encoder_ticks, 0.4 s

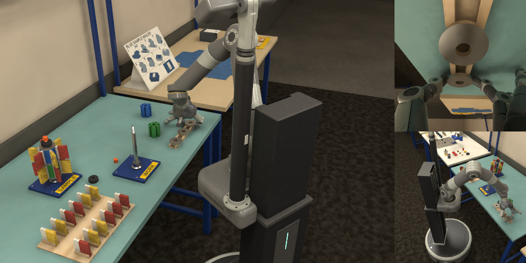R joints 36 34 44 118 -96 57 16, 613 -114 24, 31 -44 -85, 83 55 2, 52, tips 0 -40 176, 30 120 161, 0 36 178, -30 116 164. Torso joints 690. Base. Camera -800 831 986, 70 -49 -51, -58 -82 -1
2455,2439,2543,3393,951,2694,2227,52,0,-40,176,30,120,161,0,36,178,-30,116,164,690,0,0,2048

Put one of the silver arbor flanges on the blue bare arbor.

2462,2410,2560,3396,986,2699,2201,37,0,-24,173,30,107,170,0,13,172,-30,110,169,690,0,0,2048
